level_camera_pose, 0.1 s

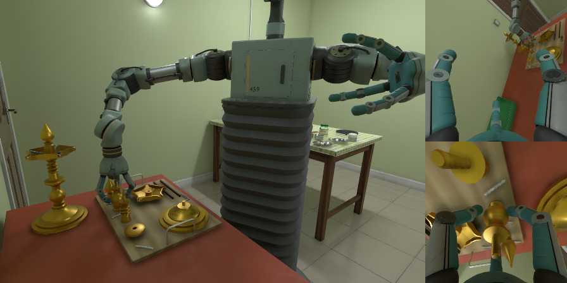R -325 400 760, 1 100 0, -98 1 22, 47, tips 0 -35 146, 26 15 145, -25 15 145. L 267 7 497, -98 10 17, 20 43 88, 142, tips 0 82 147, 71 -41 147, -71 -41 147. Base. Camera 459, 0 25 97, 100 -1 0
R419600440501600500402501522047t500500500i500500500m500500500 L567502374402510517520543588142t500500500i500500500m500500500 B500500500

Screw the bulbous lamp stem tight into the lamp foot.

R419600440501600500402501522062t500496501i509505502m492505502
